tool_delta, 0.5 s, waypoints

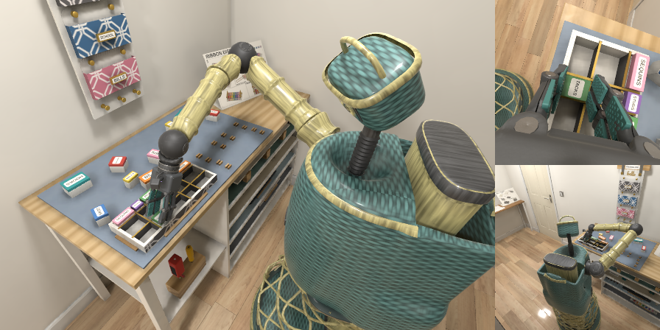R -261 691 553, -24 88 -41, -86 0 51, 41. Base. Camera 768, 2 66 75, 100 -3 0

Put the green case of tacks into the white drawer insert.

R502500497500500500515 B500500500
